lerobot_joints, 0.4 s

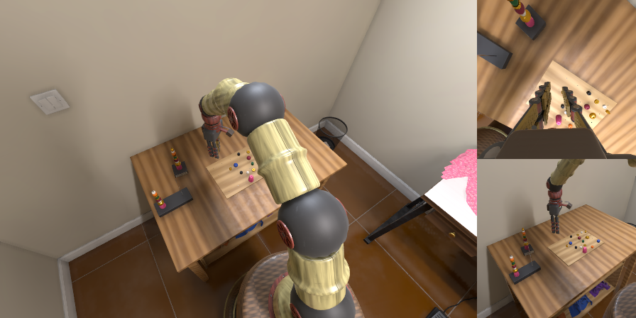R joints -14 33 28 71 1 48 -45, 687 170 162, -1 1 -100, 85 -53 -1, 25. Torso joints 256. Base. Camera 52 181 977, 57 -11 -81, -18 -98 0
{"j1.pos": -14.2, "j2.pos": 32.9, "j3.pos": 27.9, "j4.pos": 71.0, "j5.pos": 0.8, "j6.pos": 48.2, "j7.pos": -44.5, "grip.pos": 19, "t1.pos": 255.8, "forward.pos": 0.0, "left.pos": 0.0, "turn_left.pos": 0.0}

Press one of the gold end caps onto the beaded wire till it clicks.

{"j1.pos": -6.4, "j2.pos": 37.5, "j3.pos": 27.3, "j4.pos": 67.2, "j5.pos": 0.1, "j6.pos": 47.8, "j7.pos": -64.7, "grip.pos": 19, "t1.pos": 255.8, "forward.pos": 0.2, "left.pos": -0.1, "turn_left.pos": 0.0}
